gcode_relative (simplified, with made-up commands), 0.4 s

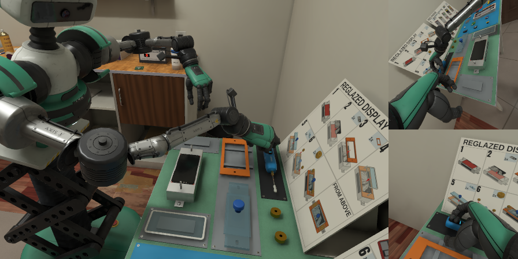R 712 73 46, 11 48 -87, 99 0 13, 40, tips 16 19 124, 23 74 125, 7 74 125, -10 40 67, -21 39 60. L 481 184 122, 1 -1 -100, -70 71 -1, 42, tips 15 -18 124, 24 -75 125, 6 -76 125, -10 -40 66, -21 -39 60. Base. Camera 595 -656 513, -12 85 -51, 99 15 1

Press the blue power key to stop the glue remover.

T1 G91 G1 X0.1 Y-0.1 Z1.7 A0.0 B0.0 C0.0 S41.0
T1 M100 (middle) -0.4 1.2 0.3
T2 G91 G1 X0.0 Y0.0 Z0.0 A0.0 B0.0 C0.0 S42.7
